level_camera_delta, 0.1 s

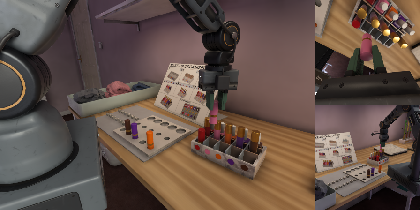R 167 167 460, 0 100 0, 100 0 0, 23. Base. Camera 358, -2 33 94, 100 5 0

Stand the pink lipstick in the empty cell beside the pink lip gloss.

R500527500500500500477 B500500500
